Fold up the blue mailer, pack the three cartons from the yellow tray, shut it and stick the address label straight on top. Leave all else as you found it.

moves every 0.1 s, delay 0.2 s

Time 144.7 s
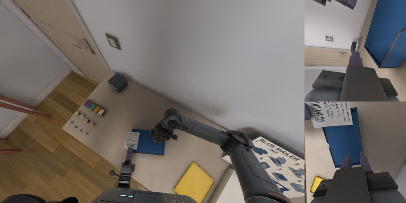C569 R508691270479598502508500600030e594628255 L474694249508517598499598483000e421623155 E505569

L548510496
L530506498
L510502499
hold
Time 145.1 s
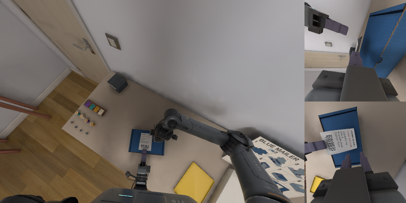C569 R508691270479598502508500600030e593628255 L495698248508517598499599483000e439629158 E505569

hold
R494507498500501498500e493497507 L499507500
R487515496499501497500e484495514 L499514499
R484518496499500496500e480495516 L498516498
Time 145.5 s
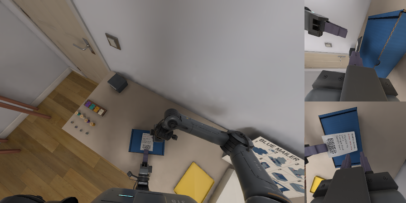C569 R508691270480598502509500600030e594628255 L496699247508517598499598483000e441629158 E505569

R485517496500500496500e478495515 L499516498
R485517496500500496500e477494514 L499517498
R486518496499500495500e475494513 L499515498
R490519497499500494500e473493513 L499509499
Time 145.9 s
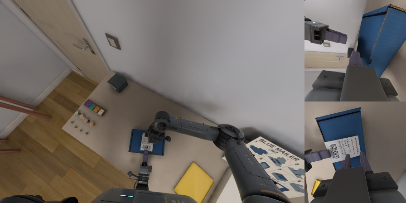C569 R501699268486599502509500600030e585626261 L495706246508517598499598483000e444631160 E505569

R494520498499500492500e472493513
R498520499499500493500e474493511
R499517500500500494500e480493508
R501513500e488496504 L501500500
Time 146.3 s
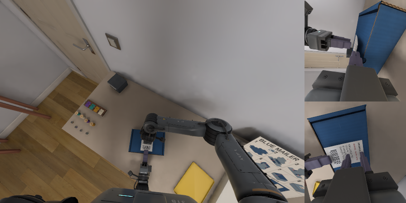C569 R497708267496600500509500600030e573623267 L495709246508517598499599483000e446632162 E505569

R500510500
R501506500
R501505500
hold
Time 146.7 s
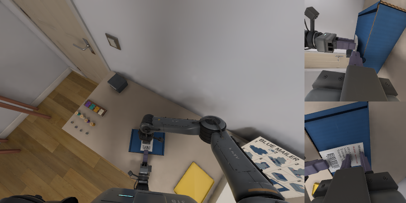C569 R497713267500600500509500600030e568621269 L495710246508518598498598482000e446633162 E505569

hold
L500500500500500500500
hold
hold
hold
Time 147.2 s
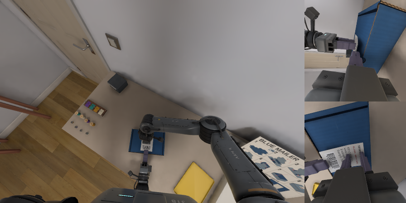C569 R497713267500600499509501600030e568621269 L495710246508519598498598482000e446632162 E505569

L500499500501500500512
hold
hold
hold
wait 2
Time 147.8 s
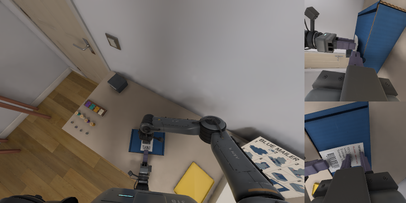C569 R497713267500600500509501600030e568621269 L495710246508518598498598482009e446632162 E505569

L500500497
L499498489
L496496483
L490494481
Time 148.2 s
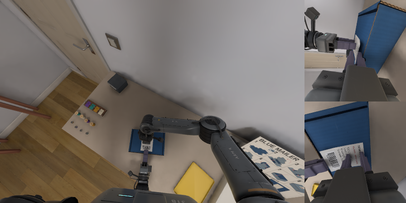C569 R497713267500600500509500600030e568621269 L495710246508518598498598482012e446632162 E505569

R501500500 L482491483501501500538
R500493499 L471487485
R500487497e501490508 L463484487
R499487493500500501500e501485512 L458482488
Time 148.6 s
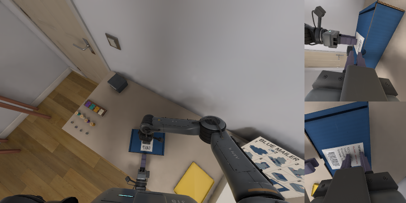C569 R497713267500600501509500600030e568621269 L491707238509518598498598483012e442629157 E505569

R498490489500500502500e501486510 L458481488
R498494483500500503500e503492506 L458482487
R498497480500500504500e506498501 L465485489
R499499479500500504500 L481492494
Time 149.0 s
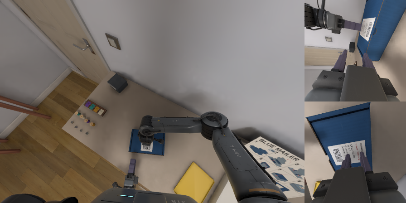C569 R497708264498600500509500600030e568616273 L473699232509517598498598483050e427620151 E505569

R499499480500500504500
R499499480500500504500 L501500501
R498498483500500503500
R499499491
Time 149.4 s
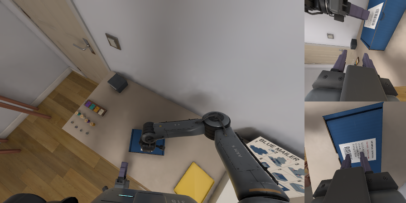C569 R496707256492600501509500600030e571617272 L464695229509517598498598483050e420615149 E505569

hold
hold
hold
R500508500499500495500
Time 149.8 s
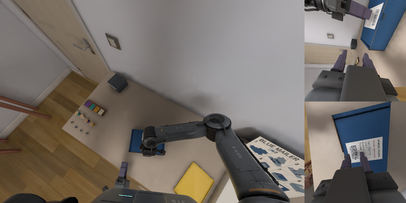C569 R496707251490599501509500600030e572619271 L464695229509517598498599483050e420615149 E505569

R500515500499500490500
R498514500499500492500
R500511500
R502509500
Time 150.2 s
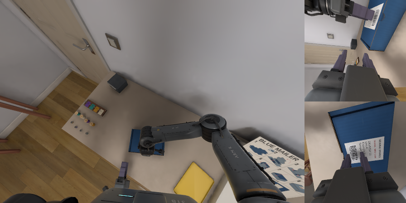C569 R496710251497600500509500600030e566620271 L464695230509517598498599483050e420615149 E505569

R501507500
R499504500
hold
hold
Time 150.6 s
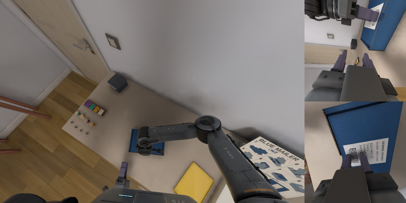C569 R496714251500600500509501600030e564621269 L464695229509517598498599483050e420615149 E505569

R500485500500500505520
R503468498501500509500
R514466494501500509500e536487507
R523474489500500507500
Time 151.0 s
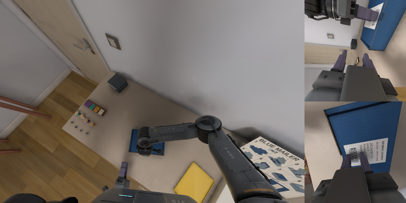C569 R496711251497600500509500600030e566620270 L464695229509517598498599483050e420615149 E505569

R532480485500500505500
R536484483500500504500
R537486482500500504500
R537485482500500504500
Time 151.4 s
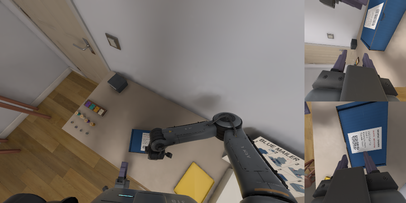C569 R505699247486599501509500600050e583615271 L464695230509517598498599483050e420615149 E505569

R538485481500500503500e549486482
R535487483500500503500e546484479
R520492490
R507497497
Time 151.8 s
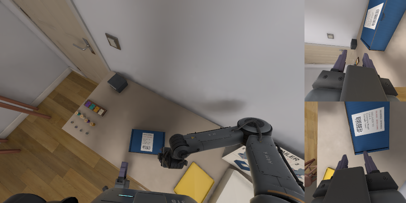C569 R522692239481598502509500600050e605611264 L464695229509517598498599483050e420615149 E505569

R499500500
hold
hold
hold
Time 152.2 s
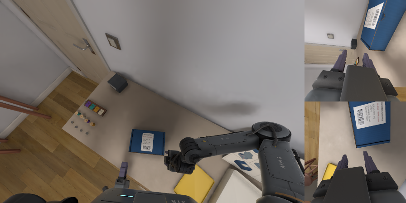C569 R527690236479598502509500600050e612608260 L464695230509517598498599483050e420615149 E505569

hold
hold
hold
hold
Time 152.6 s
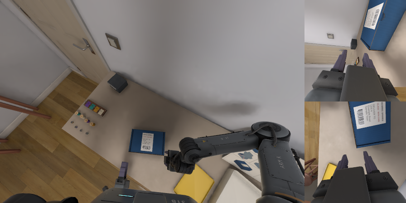C569 R527690236479598502509500600050e612608261 L464695229509517598498599483050e420615149 E505569

hold
hold
hold
hold
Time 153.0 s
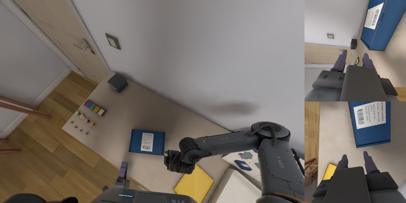C569 R527690236479598501509500600050e612608261 L464695229509517598498599483050e420615149 E505569

done
